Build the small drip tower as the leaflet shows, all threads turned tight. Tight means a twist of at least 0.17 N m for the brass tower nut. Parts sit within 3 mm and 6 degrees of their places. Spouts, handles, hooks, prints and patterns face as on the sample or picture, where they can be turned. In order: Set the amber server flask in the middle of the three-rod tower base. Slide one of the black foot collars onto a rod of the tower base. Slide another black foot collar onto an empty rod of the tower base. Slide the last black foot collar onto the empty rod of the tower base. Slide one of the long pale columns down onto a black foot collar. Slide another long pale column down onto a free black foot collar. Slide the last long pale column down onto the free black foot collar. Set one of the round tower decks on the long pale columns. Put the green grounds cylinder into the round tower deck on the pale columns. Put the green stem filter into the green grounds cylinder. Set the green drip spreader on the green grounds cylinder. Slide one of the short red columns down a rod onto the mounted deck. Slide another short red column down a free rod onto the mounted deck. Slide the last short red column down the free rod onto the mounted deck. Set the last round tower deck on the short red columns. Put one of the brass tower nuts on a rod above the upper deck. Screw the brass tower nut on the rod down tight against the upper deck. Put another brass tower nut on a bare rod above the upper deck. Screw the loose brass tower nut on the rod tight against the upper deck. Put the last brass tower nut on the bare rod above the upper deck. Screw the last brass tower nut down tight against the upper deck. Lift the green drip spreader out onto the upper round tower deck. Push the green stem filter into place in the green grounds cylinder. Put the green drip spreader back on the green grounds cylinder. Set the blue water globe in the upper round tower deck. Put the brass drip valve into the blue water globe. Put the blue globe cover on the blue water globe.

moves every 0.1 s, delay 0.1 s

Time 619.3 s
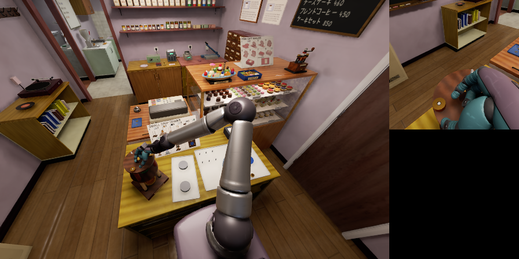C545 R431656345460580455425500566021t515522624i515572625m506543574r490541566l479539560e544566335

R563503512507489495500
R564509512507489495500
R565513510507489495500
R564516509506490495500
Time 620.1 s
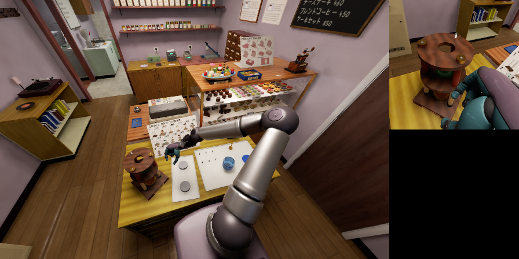C545 R471665352478589460413500549021t515522624i515572625m506543574r490541566l479539560e570569327

R562523506506493496500
R562524506506493497500
R562524506506493497500
R562524506506494497500
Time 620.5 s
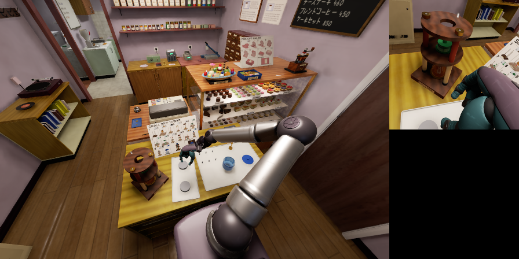C545 R492673354485593466409500541021t515522624i515572625m506543574r490541566l479539560e582574321

R562525505506494497500
R562525505506495498500
R562525505505495498500
R562524504505495498500
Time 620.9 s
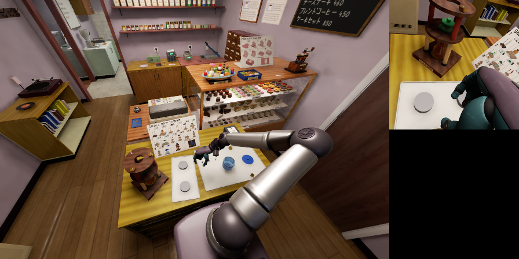C545 R516683357489595472406499534021t515522624i515572625m506543574r490541566l479539560e595582312

R562524504505495498500
R562524504505495498500
R562524504505496498500
R562524505505496498500
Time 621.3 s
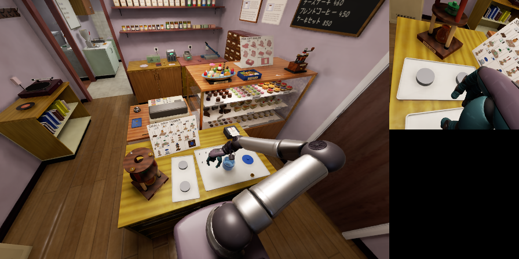C545 R535690359492597476404499529021t515522624i515572625m506543574r490541566l479539560e601587306

R562524505505496498500
R562523505505496498500
R562523505505496498500
R562523505505496498500
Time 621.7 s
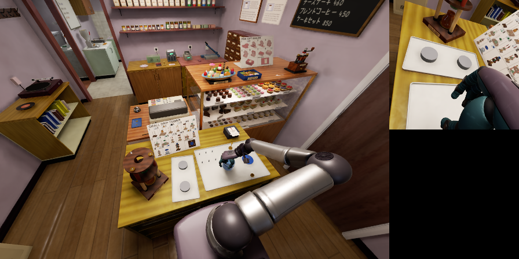C545 R556698361495598482403500525021t515522624i515572625m506543574r490541566l479539560e607595300

R562523505505496498500e512529488
R562523505505496498500e510529490
R562524505505496499500
R562524506505496499500
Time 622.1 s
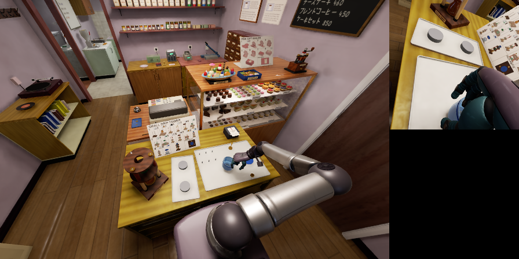C545 R577706364497599488402500520021t515522624i515572625m506543574r490541566l479539560e611604296

R561525506505496499500
R559527506505496498500
R557531506505496498500
R551533505505495499500
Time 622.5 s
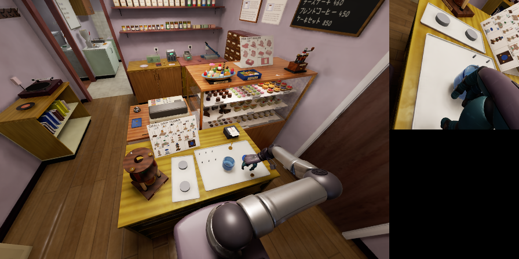C545 R598715366498600493401499516021t515522624i515572625m506543574r490541566l479539560e612615296

R544535504505495499500
R533532503504496499500
R522527502503497499500
R513519501502498499500
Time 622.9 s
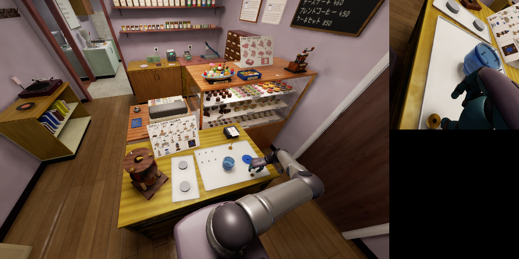C545 R613727368499600498401499511021t515522624i515572625m506543574r490541566l479539560e610628301

hold
R502503500501500499500
hold
hold
